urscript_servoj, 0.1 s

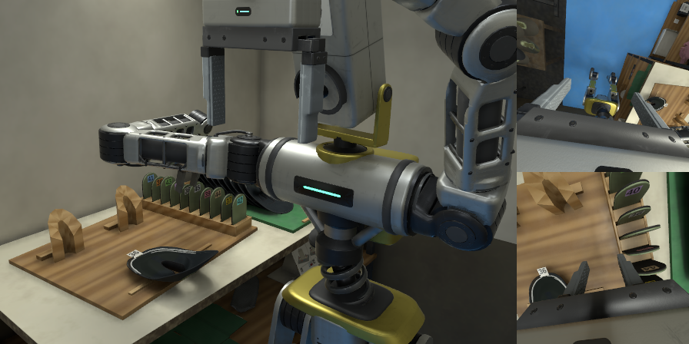R joints 96 60 85 116 105 88 -91, -104 -591 164, 1 -31 -95, -100 -7 1, 52. L joints 157 6 -131 56 157 -111 37, 395 84 531, 0 0 -100, 0 -100 0, 110. Torso joints 458. Base. Camera 753 372 628, -74 -59 -31, -63 78 1
servoj([1.6781, 1.0478, 1.4774, 2.0317, 1.8360, 1.5380, -1.5911]) # right
rq_move(135) # right
servoj([2.7327, 0.0975, -2.2892, 0.9687, 2.7480, -1.9343, 0.6471]) # left
rq_move(0) # left
set_torso([0.458])
set_base([0.000, 0.000, 0.0000])

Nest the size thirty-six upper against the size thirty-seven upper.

servoj([1.6441, 0.8785, 1.5358, 2.0524, 1.7520, 1.4938, -1.4523]) # right
servoj([2.7315, 0.0958, -2.2889, 0.9608, 2.7486, -1.9401, 0.6454]) # left
set_torso([0.457])
